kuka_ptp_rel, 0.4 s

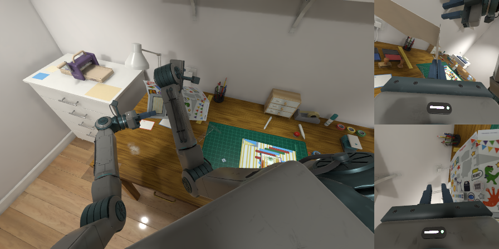R joints 30 -11 104 -45 -81 113, 704 -291 422, 65 -56 -50, -42 29 -86, 24. L joints 33 -14 58 77 -84 -61, 661 -118 291, -2 -100 -3, -88 0 47, 0. Torso joints 880. Head -26 50. Camera 125 -34 836, 57 -28 -77, -43 -90 0

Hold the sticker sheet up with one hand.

R: PTP_REL {A1 -15.63, A2 0.98, A3 9.49, A4 9.58, A5 18.76, A6 -7.34}
L: PTP_REL {A1 0.22, A2 -0.17, A3 -9.37, A4 12.37, A5 4.27, A6 -17.73}
L: GRIP(0.0)
